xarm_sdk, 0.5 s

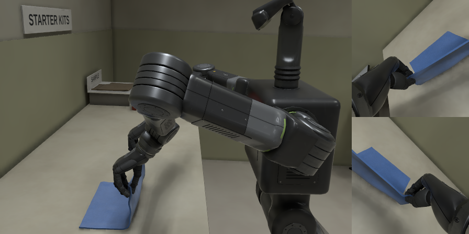R 432 -206 126, -6 -1 -100, 99 11 -6, 0, tips 15 38 125, 23 51 126, 4 52 126, -13 47 122, -27 49 109. L 425 31 126, -6 0 -100, -100 3 6, 0, tips 15 -40 125, 20 -53 126, 4 -50 125, -12 -47 122, -27 -49 110. Base. Camera 265 851 602, 4 -96 -29, -100 -5 4
right.set_servo_cartesian([432.1, -206.4, 125.5, -176.7, 0.2, 96.2])
right.set_gripper_position(0)
right.move_thumb(15.1, 38.2, 125.3)
right.move_index(22.6, 51.2, 125.9)
right.move_middle(4.0, 51.6, 125.7)
right.move_ring(-12.8, 46.5, 121.5)
right.move_little(-27.2, 49.2, 109.2)
left.set_servo_cartesian([425.2, 31.3, 126.0, 176.6, 0.2, -92.0])
left.set_gripper_position(0)
left.move_thumb(15.5, -40.5, 125.1)
left.move_index(20.0, -52.7, 126.1)
left.move_middle(3.9, -50.4, 125.5)
left.move_ring(-12.4, -47.3, 121.9)
left.move_little(-27.3, -48.5, 109.6)
base.move(0.0, 0.0, 0.0)

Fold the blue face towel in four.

right.set_servo_cartesian([489.4, -202.6, 98.9, -167.0, 0.2, 96.7])
right.move_thumb(17.9, 63.9, 114.3)
right.move_index(19.7, 36.8, 120.3)
right.move_middle(4.5, 44.5, 122.5)
right.move_little(-27.3, 49.4, 109.2)
left.set_servo_cartesian([481.7, 36.5, 98.1, 167.1, 0.0, -91.5])
left.set_gripper_position(3)
left.move_thumb(17.4, -65.2, 114.6)
left.move_index(19.2, -38.1, 120.4)
left.move_middle(4.6, -43.5, 121.8)
left.move_ring(-12.4, -47.2, 121.9)
